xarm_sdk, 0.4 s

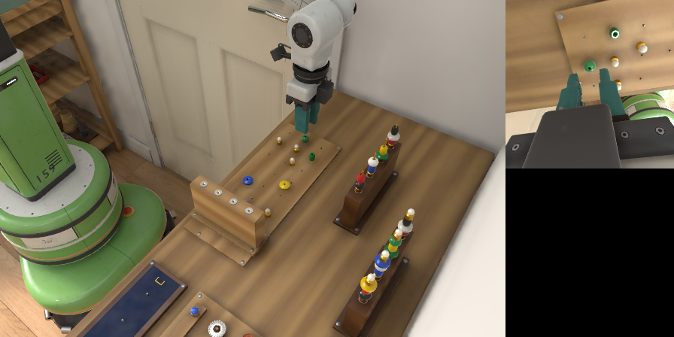R 719 252 58, 0 0 -100, -6 -100 0, 26. Base. Camera 1015 -381 688, -38 55 -75, 84 54 -3
arm.set_servo_cartesian([719.4, 251.9, 58.4, -180.0, 0.0, -3.6])
arm.set_gripper_position(232)
base.move(0.0, 0.0, 0.0)

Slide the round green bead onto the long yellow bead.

arm.set_servo_cartesian([719.8, 252.6, 31.9, -180.0, 0.0, -3.6])
